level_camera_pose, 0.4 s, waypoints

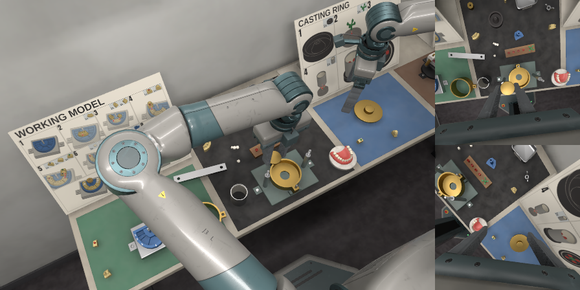R 367 796 627, 0 100 0, 31 0 95, 112. L 123 784 412, -1 100 -1, 89 1 46, 38. Base. Camera 1810, -3 87 50, 100 4 0
R592699407500600500531500595112 L531696353499600499589501546038 B500500500

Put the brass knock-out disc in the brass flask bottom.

R592699407500600500530500595112 L543709355500600501589499546029
